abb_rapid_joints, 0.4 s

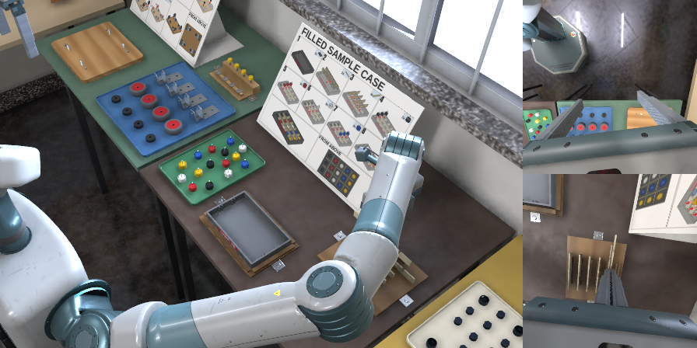R joints 126 46 -122 77 -66 91 -58, 662 -417 66, 1 0 -100, 99 -14 1, 2. L joints 14 135 6 98 138 -102 10, 352 504 276, 0 0 -100, 0 100 0, 128. Torso joints 380. Base. Camera -54 -776 1093, 47 49 -74, 71 -70 -1
T_ROB_R: MoveAbsJ [125.6,45.8,-121.9,76.8,-66.1,90.7,-57.6], vmax, fine, tool0;
T_ROB_R: g_MoveTo 1.8;
T_ROB_L: MoveAbsJ [14.2,135.4,5.6,97.9,138.2,-102.2,9.8], vmax, fine, tool0;
T_ROB_L: g_MoveTo 128.0;
Set_torso [379.5];
Set_base [0.0,0.0,0.0];

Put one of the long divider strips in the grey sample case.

T_ROB_R: MoveAbsJ [131.0,45.0,-121.5,93.1,-62.6,88.3,-42.1], vmax, fine, tool0;
T_ROB_R: g_MoveTo 0.4;
T_ROB_L: MoveAbsJ [14.1,135.5,5.7,97.8,138.2,-102.3,9.8], vmax, fine, tool0;
Set_base [0.0,0.1,0.0];
